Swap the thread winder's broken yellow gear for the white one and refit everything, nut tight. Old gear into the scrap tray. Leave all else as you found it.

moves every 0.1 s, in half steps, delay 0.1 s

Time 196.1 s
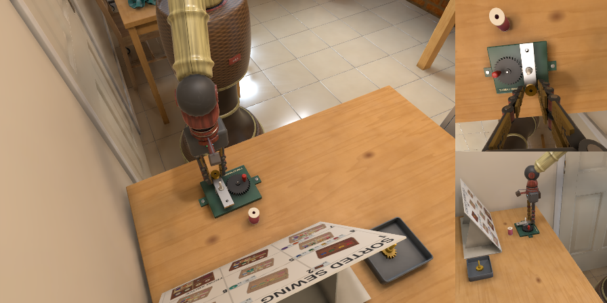C551 R473662361500600502415501448030e468529445

R502496502500386500500
R500496504500386500500
R500496504500386498500
R500496502500386498500
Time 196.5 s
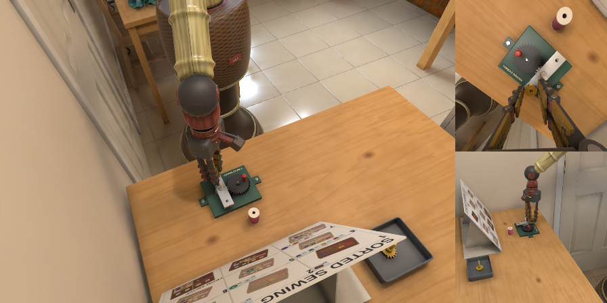C551 R473662361499600502481501402030e468529445

R500496502500386500500
R500496502500386500500
R502496504500386498500
R500496504500386498500
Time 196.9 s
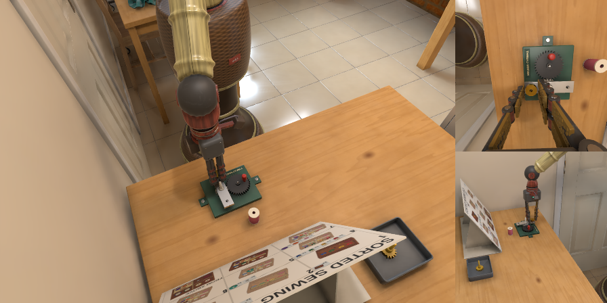C551 R473662361499600502560502420030e468529445

R500496504500384500500
R500496502500384500500
R502496502500386500500
R500496502500386500500
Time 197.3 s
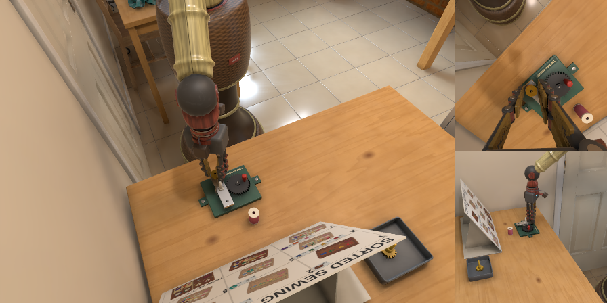C551 R473662361499600502598501481030e468529445

R500496504500386500500
R500496504500386498500
R500496502500386498500
R500496502500386500500
